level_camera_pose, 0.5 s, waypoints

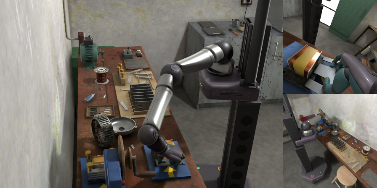R 137 940 1170, -4 97 24, 99 0 15, 21, tips 20 21 108, 17 70 109, 6 45 63, -10 43 56, -22 42 51. Base. Camera 994, 1 46 89, 100 -2 0
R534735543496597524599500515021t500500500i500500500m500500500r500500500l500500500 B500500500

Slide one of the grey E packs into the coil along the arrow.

R534740542496597524599500515006t499522490i504479489
